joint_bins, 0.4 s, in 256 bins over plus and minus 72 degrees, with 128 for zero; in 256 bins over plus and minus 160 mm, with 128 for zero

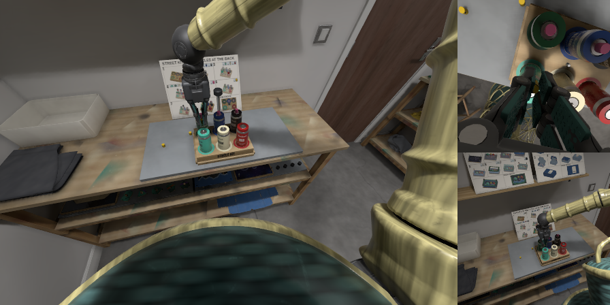R joints 142 12 51 110 -43 -59 56, 605 83 1024, 1 0 -100, 18 -98 0, 9. Torso joints 535. Camera 128 -3 1379, 65 -2 -76, -4 -100 0

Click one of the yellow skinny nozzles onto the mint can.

130 128 127 134 128 132 131 0 128
